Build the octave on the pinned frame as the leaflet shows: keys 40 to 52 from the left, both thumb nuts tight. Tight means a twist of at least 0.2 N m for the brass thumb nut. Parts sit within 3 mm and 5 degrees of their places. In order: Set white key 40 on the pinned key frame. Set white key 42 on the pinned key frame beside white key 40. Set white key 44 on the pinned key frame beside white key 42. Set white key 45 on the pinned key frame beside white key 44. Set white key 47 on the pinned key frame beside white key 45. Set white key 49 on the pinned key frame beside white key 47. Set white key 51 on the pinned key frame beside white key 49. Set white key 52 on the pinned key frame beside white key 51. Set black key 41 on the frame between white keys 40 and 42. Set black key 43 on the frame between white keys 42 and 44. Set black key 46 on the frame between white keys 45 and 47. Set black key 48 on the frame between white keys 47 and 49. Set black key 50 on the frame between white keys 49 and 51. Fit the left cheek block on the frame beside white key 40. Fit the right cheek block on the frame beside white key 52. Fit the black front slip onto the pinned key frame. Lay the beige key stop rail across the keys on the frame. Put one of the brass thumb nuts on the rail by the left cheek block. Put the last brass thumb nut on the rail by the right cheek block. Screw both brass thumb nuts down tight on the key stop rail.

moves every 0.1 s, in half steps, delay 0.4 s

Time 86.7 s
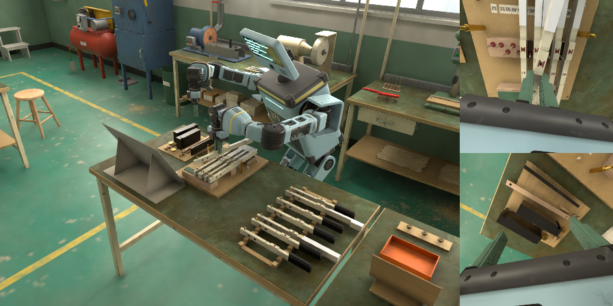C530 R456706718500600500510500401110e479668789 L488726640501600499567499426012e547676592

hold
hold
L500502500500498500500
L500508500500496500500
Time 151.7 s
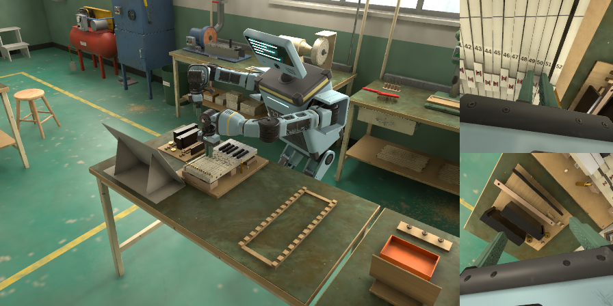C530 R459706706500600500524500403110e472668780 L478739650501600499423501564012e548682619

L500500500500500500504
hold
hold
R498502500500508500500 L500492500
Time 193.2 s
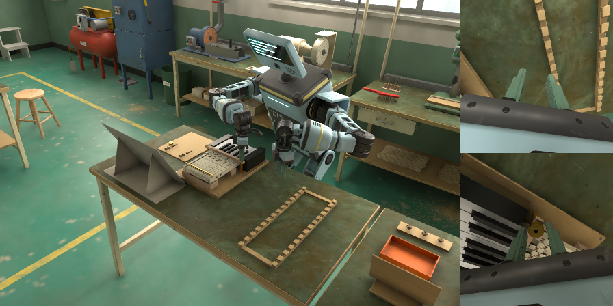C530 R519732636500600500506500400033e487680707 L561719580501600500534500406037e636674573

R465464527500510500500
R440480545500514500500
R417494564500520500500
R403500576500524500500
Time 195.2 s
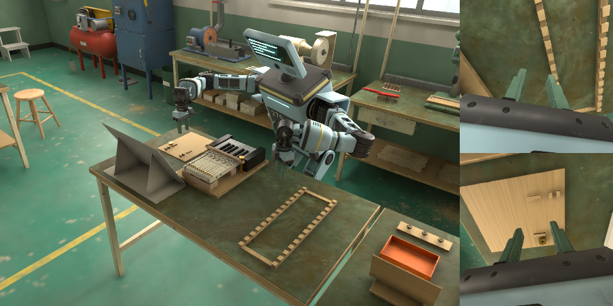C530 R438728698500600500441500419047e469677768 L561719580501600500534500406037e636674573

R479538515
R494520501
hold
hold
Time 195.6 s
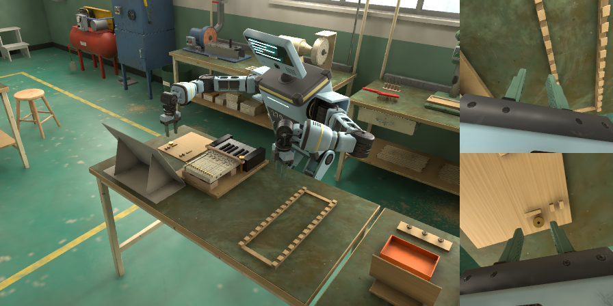C530 R420741712501600500429501429047e470683771 L561719580501600500534500406037e636674573

hold
hold
R500506500500500500492
R500512500
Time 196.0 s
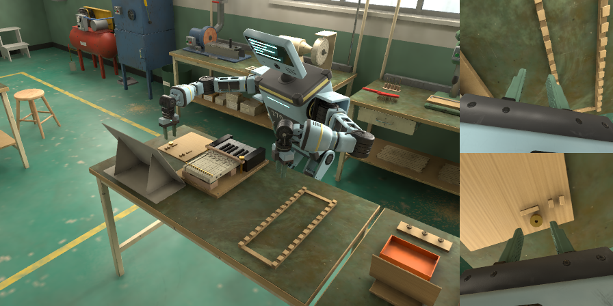C530 R419745713500600500429500430047e470685771 L561719580501600500534500406037e636674573

R500518500
R500522500
R500528500
R500532498
R500530498
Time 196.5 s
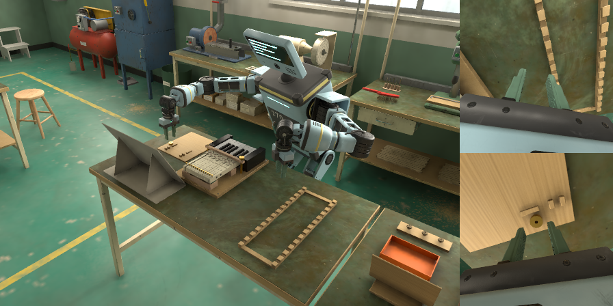C530 R419746713500600500429500430039e470685771 L561719580501600500534500406037e636674573

R500524500
R500512500
R500504500500500500461
hold
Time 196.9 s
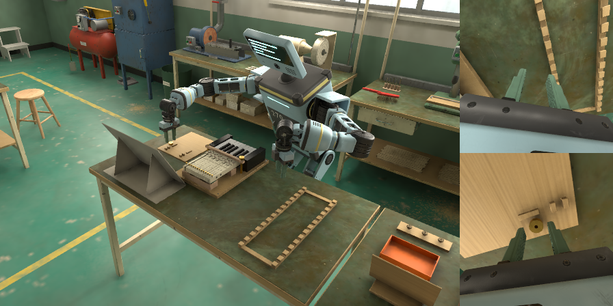C530 R419752713500600500429500430039e470688770 L561719580501600500534500406037e636674573

hold
hold
R500498500 L498500502500498500500
R502484500 L490500513500488500500
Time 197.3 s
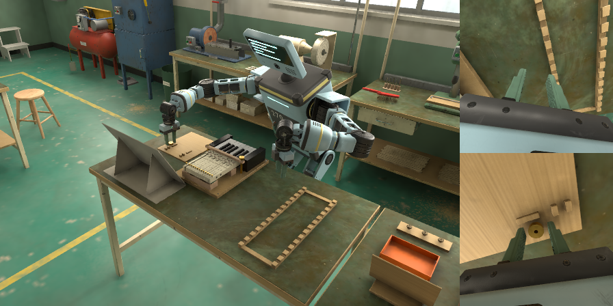C530 R419755713500600500429500430039e470689769 L561719580501600500534500406037e636674573

R505464497500496500500 L479500529500476500500
R521432485500476500500 L461502557500454500500
R539408472500454500500e498456512 L443502578500434500500
R561396457500432500500 L435502591500424500500e413490498
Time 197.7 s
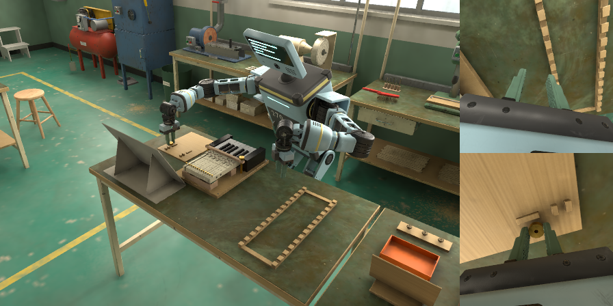C530 R419755713500600500429500430025e470689769 L561719580501600500534500406037e636674573

R577398445500414500500 L433502593500420500500e404486505
R587412437502402500500 L432502595502418500500e403488511
R591432433502396498500 L430504596502416500500e396488520
R593458434500394498500 L428504598500414502500
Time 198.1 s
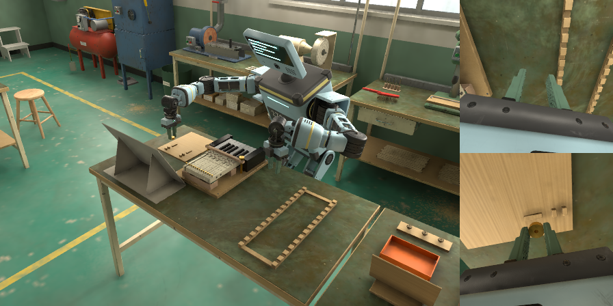C530 R423742710500600500442500419025e470683771 L553719591501600500563500422037e626674572

R596480432500392498500 L427502602500412502500
R596494432500392500500 L432508597500418500500
R596500430500392500500 L440516584500426500500
R591516433500398498500 L458526558500446502500
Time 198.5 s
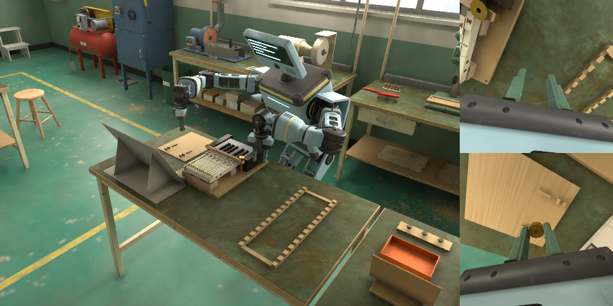C530 R441723697499600501508501400025e469675768 L538720611501600500596499471037e604671574

R582534440500406498500e502510446 L479534533500470502500
R561542457500430498500 L492528513502488500500
R534536475500460500500 L497512504502496500500
R514524490500482500500
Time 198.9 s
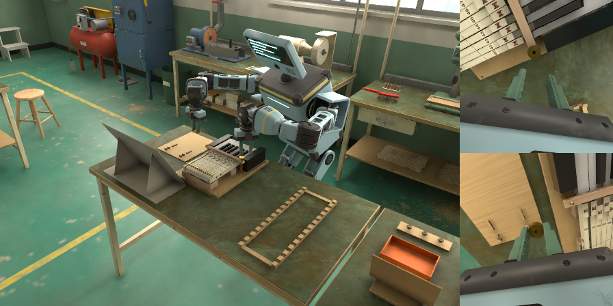C530 R459720684499600500570501429025e468675759 L525721629502600500597499524037e582670583

R505510497 L500498500
R500502498498500500500
R500500500
hold
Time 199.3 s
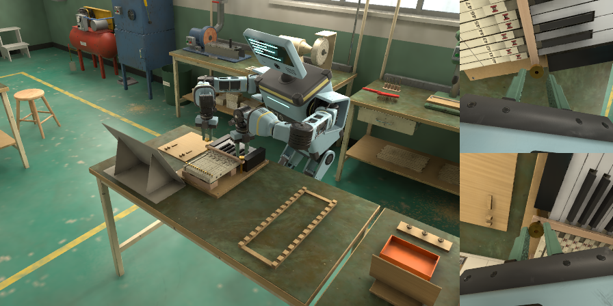C530 R475728673500600501599500484025e469678749 L520727636501600500590499543037e577673585

hold
R500500500500498500500 L500504500
R500504500500496500500 L500510500
R500508500500496500500 L500516500
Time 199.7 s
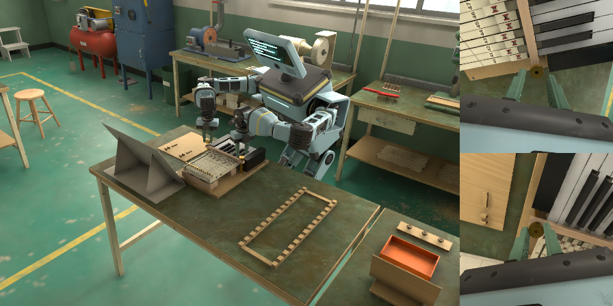C530 R476729672500600500599500486025e469679749 L520727636501600500590499543037e578672585

R498510500 L500518500
R498510500 L500520500
R500510500500502500500 L500520500e500502500
R500508500500536500500 L500514500
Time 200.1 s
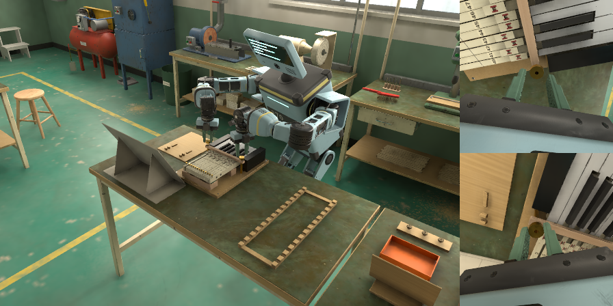C530 R476730672500600500599500488025e469679749 L520728636501600500590499543037e578673585

R500506500500582500500 L500506500500500500463
R498502500500610500500
R498502500500618500500
R498502500500618500500 L500500500500534502500
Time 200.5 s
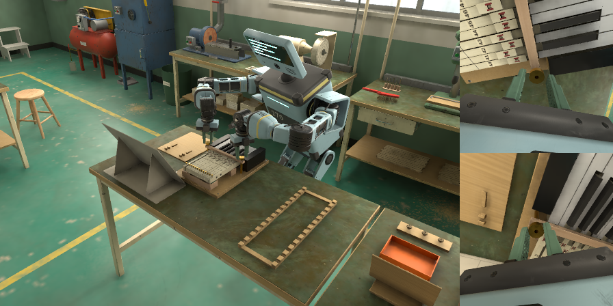C530 R475731672500600500599500488025e469680749 L520731636501600500590499543037e577675585

R498502500500618500500e500498500 L498500500500582500500
R500502500500620500500 L500500500500612500500
R498502500500620500500 L500500500500618500500
R500502500500620500500 L500500500500618500500e498498502
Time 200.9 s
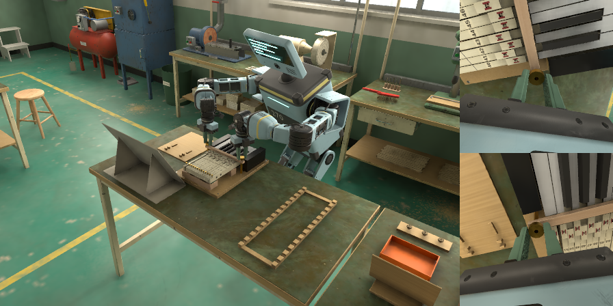C530 R476732672500600500567500426025e469681749 L520733636501600500590499543026e578675585

R498502500500620500500 L500500500500620500500
R498502500500618500500 L500500500500620500500
R498502500500618500500e500498500 L500500500500620500500e500500500
R498502500500618500500 L502500500500618500500
